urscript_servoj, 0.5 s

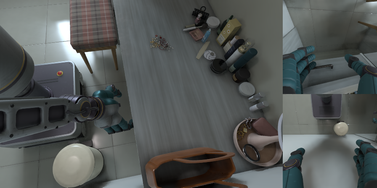R joints -36 29 -7 109 -17 53 -49, 550 56 1093, 0 0 -100, 0 100 0, 202, tips 0 -119 232, 37 116 235, 0 116 235, -37 116 235. L joints 2 67 -52 122 -39 -6 17, 310 611 674, -22 36 -91, -98 -6 21, 120, tips 0 76 232, 37 -72 234, 0 -73 234, -37 -73 234. Torso joints 105. Camera 551 635 1434, -37 11 -92, 18 98 5
servoj([-0.6304, 0.5101, -0.1251, 1.9002, -0.3039, 0.9319, -0.8495]) # right
rq_move(0) # right
set_thumb([0.000, -0.119, 0.232]) # right
set_index([0.037, 0.116, 0.235]) # right
set_middle([0.000, 0.116, 0.235]) # right
set_ring([-0.037, 0.116, 0.235]) # right
servoj([0.0323, 1.1706, -0.9070, 2.1325, -0.6864, -0.1050, 0.3030]) # left
rq_move(103) # left
set_thumb([0.000, 0.076, 0.232]) # left
set_index([0.037, -0.072, 0.234]) # left
set_middle([0.000, -0.073, 0.234]) # left
set_ring([-0.037, -0.073, 0.234]) # left
set_torso([0.105])

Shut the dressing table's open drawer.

servoj([-0.6325, 0.5131, -0.1248, 1.8974, -0.3042, 0.9339, -0.8470]) # right
servoj([0.0448, 1.1681, -0.9140, 2.1200, -0.6817, -0.1063, 0.3056]) # left
set_index([0.037, -0.073, 0.234]) # left
set_middle([0.000, -0.072, 0.234]) # left
set_ring([-0.037, -0.075, 0.235]) # left
